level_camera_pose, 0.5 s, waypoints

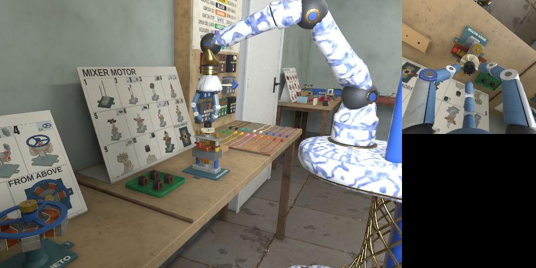R 32 196 1038, 0 100 1, -50 1 -87, 41, tips 0 -26 147, 26 15 147, -25 14 147. Base. Camera 412, 1 25 97, 100 -3 0
R508549509500600501450501413041t500500500i500500500m500500500 B500500500

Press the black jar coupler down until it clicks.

R508553509500600501450501413036i498498500m502499500
